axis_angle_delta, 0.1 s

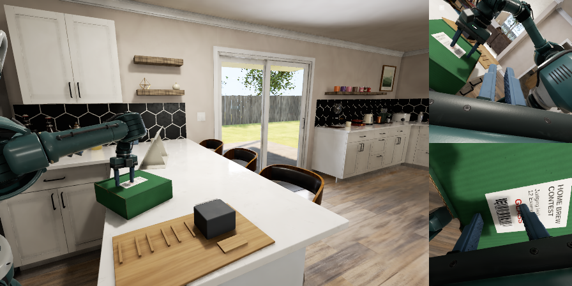R 458 8 107, -8 -1 -100, 100 -2 -8, 59. L 377 263 240, 0 -100 0, -86 0 52, 14. Base. Camera -3 -851 466, 79 58 -20, 59 -81 -1

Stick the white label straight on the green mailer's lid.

right position: 1.0 -0.1 -0.3; rotation: 0.03 0.99 0.15 0.4; gripper: 6.0
left position: 0.1 0.0 0.0; rotation: -0.62 0.59 -0.52 0.1
